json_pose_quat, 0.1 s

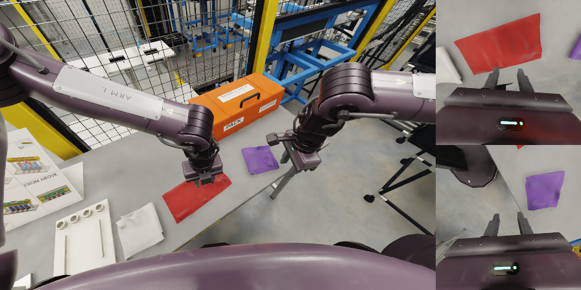R 357 -251 180, 0 0 -100, 100 4 0, 39. L 367 11 110, 0 0 -100, 19 -98 0, 40. Base. Head -6 53. Camera 129 -11 627, 60 -6 -80, -10 -100 0
{"right": {"position": [0.357, -0.251, 0.180], "rotation": [0.001, -0.694, -0.720, -0.001], "gripper": 0.039}, "left": {"position": [0.367, 0.011, 0.110], "rotation": [0.002, -0.996, -0.094, 0.001], "gripper": 0.040}, "base": [0.000, 0.000, 0.000], "head": [-0.099, 0.919]}

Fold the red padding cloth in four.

{"right": {"position": [0.355, -0.230, 0.173], "rotation": [0.001, -0.722, -0.692, -0.001]}, "left": {"position": [0.382, 0.026, 0.106], "rotation": [0.002, -0.991, -0.133, 0.002]}}
